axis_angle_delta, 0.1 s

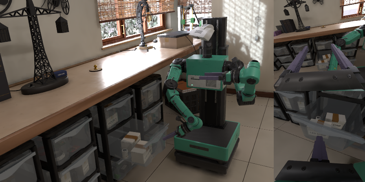R 463 -144 150, 29 -81 -51, -95 -32 -3, 0. L 497 121 597, 1 -100 -7, -100 0 -6, 80. Camera 1741 507 968, -79 -52 -32, -52 85 -8

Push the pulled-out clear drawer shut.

right position: 0.1 -1.0 -0.2; rotation: -0.24 0.13 -0.96 3.2
left position: 0.0 0.0 -0.1; rotation: 0.37 -0.92 -0.11 0.1
